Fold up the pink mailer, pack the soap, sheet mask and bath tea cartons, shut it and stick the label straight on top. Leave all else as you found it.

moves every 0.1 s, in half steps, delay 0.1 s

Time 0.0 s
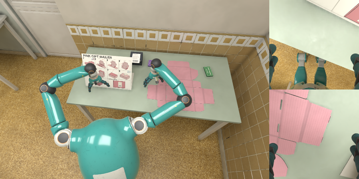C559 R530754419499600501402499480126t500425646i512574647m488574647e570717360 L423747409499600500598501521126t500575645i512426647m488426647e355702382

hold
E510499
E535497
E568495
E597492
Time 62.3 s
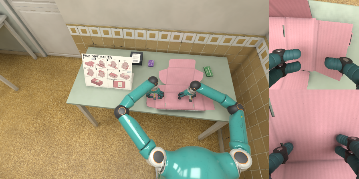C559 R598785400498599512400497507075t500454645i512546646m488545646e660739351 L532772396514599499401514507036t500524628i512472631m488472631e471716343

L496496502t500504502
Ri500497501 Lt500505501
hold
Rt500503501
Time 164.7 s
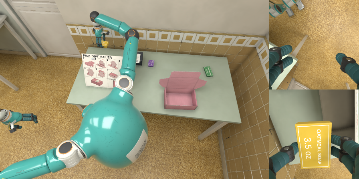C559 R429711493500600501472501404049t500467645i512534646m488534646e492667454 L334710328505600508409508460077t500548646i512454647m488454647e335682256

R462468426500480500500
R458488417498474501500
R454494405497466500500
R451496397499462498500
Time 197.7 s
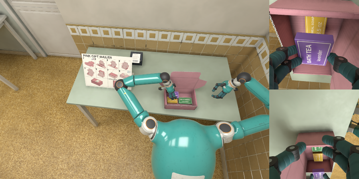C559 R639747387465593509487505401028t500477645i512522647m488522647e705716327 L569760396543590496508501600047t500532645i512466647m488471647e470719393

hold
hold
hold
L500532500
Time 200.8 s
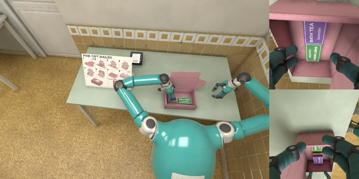C559 R639747387465593510487505401028t500477645i512522647m488522647e705716327 L568763396544590497508500600057t500538645i512463646m488463647e468720392

L396480491504498499500t500497500i500502500m500502500
L378482491t500491498i500507499m500507499
L376480495502498500500t500499500i500501500m500501500
L392464508504498499500t500492498i500506499m500507498
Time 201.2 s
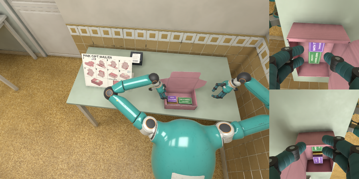C559 R639747387465593510487505401028t500477645i512522647m488522647e705716327 L546756394544590499507498600033t500525645i512475646m488475647e450717374

L416452519t500501501i500501501m500501500
L454468516t500496499i500504499m500504499
L485490506500500502500t500503501i500500501m500499501
L498500502
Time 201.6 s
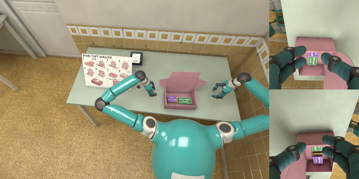C559 R639747387465593510487505401028t500477645i512522647m488522647e705716327 L528748396545589501506495600025t500521645i512479646m488479646e441715357

hold
B499499500
B492498500
B479495502
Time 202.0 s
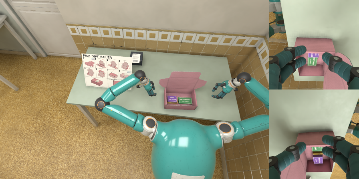C559 R639747387465593510487505401028t500477645i512522647m488522647e705716327 L528748397544590502506495600028t500523645i512478647m488478646e441715357

B465492504
B453490505
B446489505
B444488506
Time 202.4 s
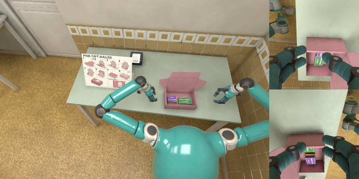C559 R639747374465593509488505401028t500477645i512522647m488522647e706716315 L528748382544590502505495600028t500523645i512478647m488478646e442715342

B447488506
B454490505
B465492504
B478495502
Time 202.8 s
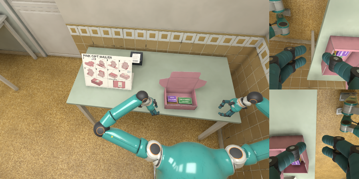C559 R640747350465593509489505401028t500477645i512522647m488522647e708716293 L529747357544590503503495600028t500523645i512478647m488478646e443715316

hold
hold
hold
hold
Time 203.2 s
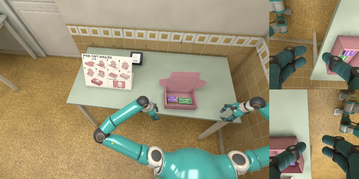C559 R641747345465593509490505401028t500477645i512522647m488522647e709716288 L530748351544590503503495600028t500523645i512478647m488478646e444715310

hold
hold
hold
hold
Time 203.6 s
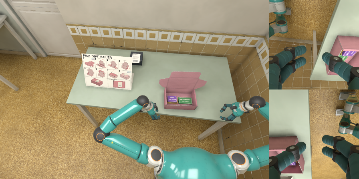C559 R641747346465593509490505401028t500477645i512522647m488522647e709716288 L530748352544590503503495600028t500523645i512478647m488478646e444715310

hold
R494484525 L507488527
R489468555502502502500 L515478557
R486458580502504504500 L522470580502500500500
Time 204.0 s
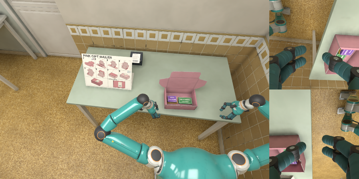C559 R640745347465593509490505401028t500477645i512522647m488522647e708717291 L530746354544590503503495600028t500523645i512478647m488478646e445715312

R482450590502504504500 L525462594
R479444596502504504500e453498595 L528456604e558500583
R478446603504504504500e444488590 L529456612504498500500e570492580
R478456607504504504500e438488584 L529456618e577488575
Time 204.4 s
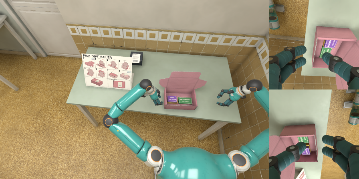C559 R636733370462592511486506401028t500477645i512522647m488522647e700718311 L536737377544590504503494600028t500523645i512478647m488478646e455716330

R478470607504506504500e437490574 L529460618504500500500
R480490608504506504500e438494564 L525468612
R480508606504504504500e437498558 L520478607504498500500
R481522598504504504500 L509504596506498499500
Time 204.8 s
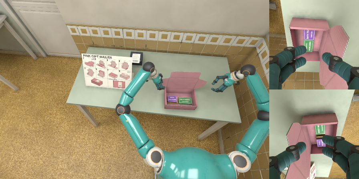C559 R631728393459590514483507402028t500477645i512522647m488522647e686716328 L542729402544589505503493600028t500523645i512478647m488478646e474713346

R484526586506504501500 L500530580
R491518551 L496528547
R498506516 L498510516
hold
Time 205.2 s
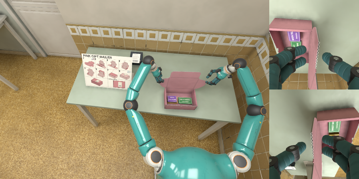C559 R628732408459590516481509402028t500477645i512522647m488522647e674717337 L542734416544589506502492600028t500523645i512478647m488478646e486714353

R500500500
L500500500
R498504502 L502504500i500501500
R490522503500500502500t500505499i500496499m500496499 L512522501t500496499i500504499m500503499
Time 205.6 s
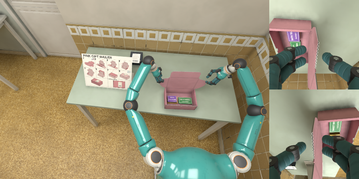C559 R628732408459590517481510402028t500477645i512522647m488522647e674717337 L542733416544589507502491600028t500523645i512478647m488478646e485714353

R481542508t500503500i500497500m500497500 L520540502t500497500i500504500m500503500
R479548510t500504500i500495500m500495500 L522546504t500496500i500505500m500504500
R481538508t500504500 L518538504t500497501i500505500m500504501
R488520503500502500500t500504500i500496500m500496500 L510522501t500496501i500505500m500504501
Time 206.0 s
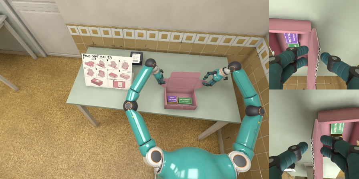C559 R624740409458589517481509402021t500480645i512519646m488519646e675721338 L546740417544589507502491600022t500520645i512482647m488481646e485718353

Rt500504500i500495500m500495500 Lt500496500i500505500m500505500
Rt500504500 L500500498500498500500t500495500i500505500m500506500
R502500500t500504500i500495500m500495500 Lt500495500i500505500m500506500
Rt500504500i500495500m500495500 Lt500495500i500505500m500506500
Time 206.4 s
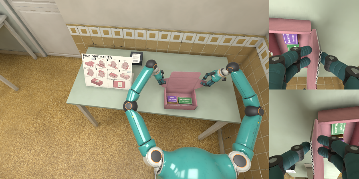C559 R623742410458589517480509402010t500486645i512513646m488513646e675723338 L547743417544589508501491600010t500515646i512489647m488487647e485719354

Rt500504500i500495500m500495500 Lt500495500i500505500m500506500
Rt500504500i500495500m500495500 Lt500495500i500505500m500506500
R500500498498504500500t500504500i500495500m500500499 L500500500500498500500t500497499i500502499m500503499
R497500492494520501500t500502501i500495500m500501500 L502500496496488502500t500491495i500506496m500506496
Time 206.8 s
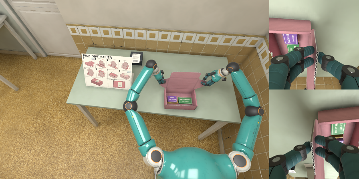C559 R623742410458589517480509403001t500490645i512509647m488509647e675723338 L547743417544589508501491600001t500510646i512493647m488493648e485719354

R493500485488540499500t500505498i500496498m500495498e511490491 L501500490492474503500t500485492i500511494m500510494
R490500479484550500500t500512494i500492495m500489496e513484487 L502500482488458503500t500484491i500511494m500512493
R488500479484554502500t500517490i500489494m500486494 L504498476486446503500t500485492i500511495m500513494e479486486
R486500481484554502500t500516491 L508498477484446504500e485480485
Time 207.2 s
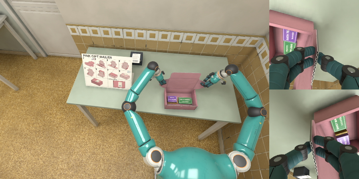C559 R622742406464591520451500413000t500492645i512506646m488508646e677721336 L547743414540591512477497597000t500509644i512495645m488493646e482719352

R487498485484552502500i500489495m500486495 L510498481486450501500
R483500488484550504500m500487495 L512502483484452502500i500509496m500514494
R481500488484550504500 L515498485484452502500
R481500490484550506500 L517500486484452500500
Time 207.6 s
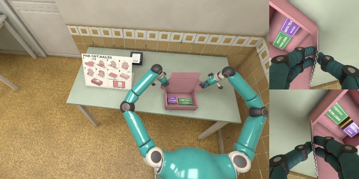C559 R619742403470593522424491435000t500492645i512506646m488507646e677718336 L549743410534593516446506584000t500509645i512495645m488493646e480715350

R479500494485548507500 L517500488484452498500
R479502494485548509500 L517500490484454496500
R479502494485550513500 L517502490484454496500e510488501
R477502494489554515500 L519502490485450493500
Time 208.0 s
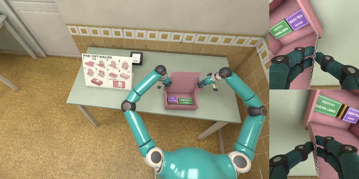C559 R615742402474594522406480474000t500492645i512506646m488507646e675717337 L552743407530594516417517554000t500508644i512495646m488493646e482714351

R477504494492558517500 L519502492487448489500
R481506494496550516500 L519504492489446487500
R485508491502536516500 L519506492491446485500t500486493i500511494
R490514481511520513500e536504474 L515508491496458484500
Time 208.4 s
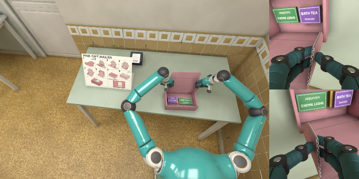C559 R611742400472592529406468512000t500492644i512507647m488507646e676717336 L556743405530593520405528516000t500508644i512494646m488493646e482712350

R493522469523508510500e553510461 L509510489501474486500e475500486
R494532460533502509500t500514493i500487493 L502516480513488487500
R494540456537500509500 L499522470525496488500
R496546456531498509500 L496528462533498487500
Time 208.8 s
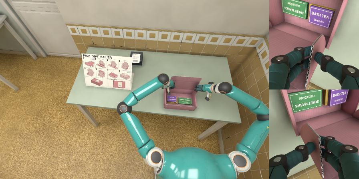C559 R609746394468581549410458511000t500494643i512508647m488508647e687719328 L558746402536588532407537502000t500508644i512494646m488493646e476712347

R496548462523492510500t500512495i500485493m500485493 L496532460533498485500
R499550470517486510500 L496534462527502483500
R502550474513482507500 L497534468518508482500
R504552478512480501500 L496534474513514487500
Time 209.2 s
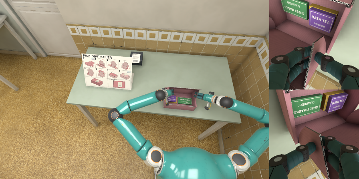C559 R609753386459568561413450497000t500495642i512509647m488509647e697724317 L557752394545573551412546512000t500508644i512494646m488493646e462717338

R504550484510478497500t500509496i500483491m500483492 L494536478513518491500
R505536491506486495500 L492538481512520497500
L491536485510518501500i500513493m500513494
L495524490506512501500
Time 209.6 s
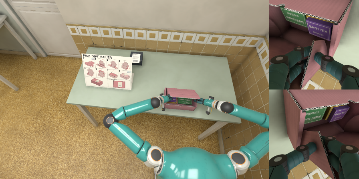C559 R609761383453564561414453483000t500496642i512509648m488509647e702728311 L556760389555565552417548529000t500508644i512493647m488493646e455721331

hold
L500510498t500488495i500515493
hold
Rt500509497i500483491
hold
R498498502
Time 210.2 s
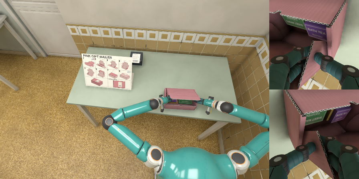C559 R610761383453565560413453483000t500495643i512508647m488509647e702728311 L555761388557564552418547533000t500508644i512493647m488492646e453722329

hold
hold
R500498502
hold
hold
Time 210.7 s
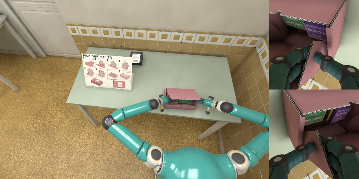C559 R609761383453565561413453484000t500494643i512508647m488509647e702728311 L555761388557564552418547533000t500508644i512493647m488493646e453722329

Li500516492
L500500500500500500500
Rt500509497i500482490m500483491
hold
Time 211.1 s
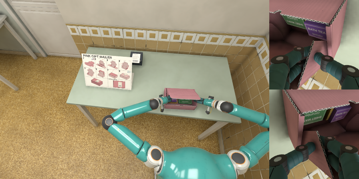C559 R610761384453564561413453483000t500494643i512508647m488508647e702728312 L555760388557563552418547533000t500508644i512493647m488492646e453722329

hold
L500500500500500500500
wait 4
Rt500508497m500482491 L500500500500500500500
hold
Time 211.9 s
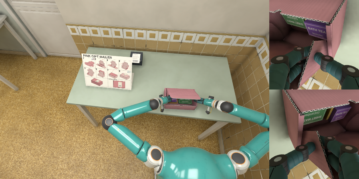C559 R610761384453565561413453484000t500494643i512508647m488508647e702728311 L555760388557563552418546533000t500508644i512493647m488492646e453722329

hold
Lt500489495i500516491
Lt500493497i500510495m500509496
Lt500499499i500502499m500502499
Lt500501500i500499500m500499500
Lt500502500i500497500m500497500
Lt500503500i500496500m500496500
Lt500507501i500492500m500493500
Lt500509501
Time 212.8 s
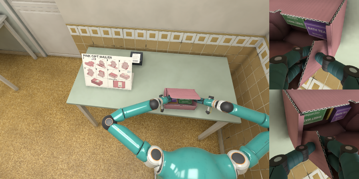C559 R610761384453565561413453484000t500494643i512508647m488508647e702728311 L555760388557563553418546534004t500511644i512490647m488489647e453722329

Ri500481489 Lt500510501
Lt500508501
Lt500502501
Lt500497500
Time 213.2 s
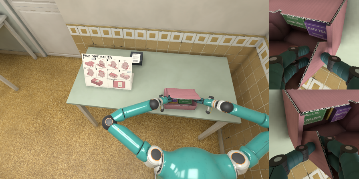C559 R610761384453565560413453484000t500494643i512508647m488508647e702728311 L555760388557563552418546534021t500521645i512484647m488484647e453722329

hold
hold
Li500500499
L500502498
L498506496496500500500
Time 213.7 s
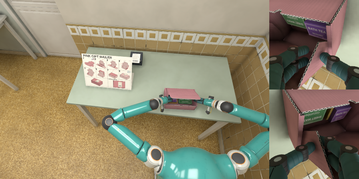C559 R610761384453565560413453484000t500494643i512508647m488508647e702728311 L555760388557563552418546534018t500519645i512483647m488484647e453722329

Rm500481490 L495504486494500501500
L487488465496500500500
L471472453t500506500i500494500m500494499
L446468459
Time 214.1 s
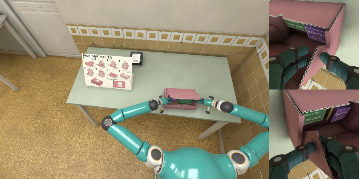C559 R610761384453565560413453484000t500494643i512508647m488508647e702728311 L554760384557565551418547532018t500519645i512483646m488483647e451721327

R498502500 L433470474498500500500m500494500
L443472489496502498500
L462474500489502495500
L484476506477502490500
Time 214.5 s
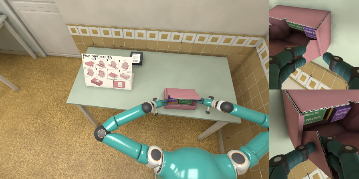C559 R609761384453565561413453483000t500494643i512508647m488508647e702728311 L543754378557565550418547532029t500524645i512478646m488478646e444717311

Rt500508498i500480489 L501476506464502483500
L507476509451502475500
L509476511441504469500
L511478511430506464500
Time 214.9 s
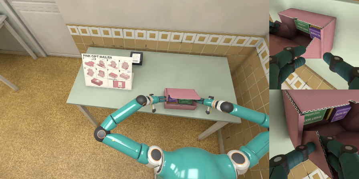C559 R610761383453565561413453484000t500494644i512508647m488508647e702728312 L540748379566568532426564518030t500524645i512478646m488477647e444717313

L511480511426506461500e523520552
L511482511424504461500e525522552
L511484511428504463500
L509488511437504468500e520550544
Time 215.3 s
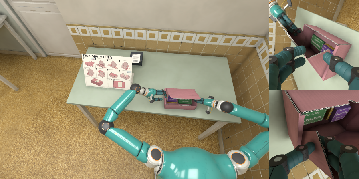C559 R610761383454565561413453484000t500494644i512508647m488508647e702728312 L543743380584553495447582479030t500524645i512478646m488477647e449721324

L509490507445504471500e516572541
L507492505454504476500e515582531
L505492506464502481500e514574523
L502496504479500490500e507540509
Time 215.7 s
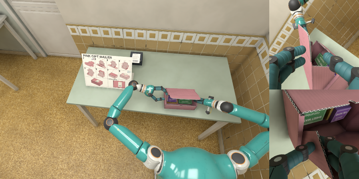C559 R610761383454565560413453484000t500494644i512508647m488508647e702728312 L545740382593526475464575445030t500524645i512478646m488477647e453735332

hold
hold
hold
hold
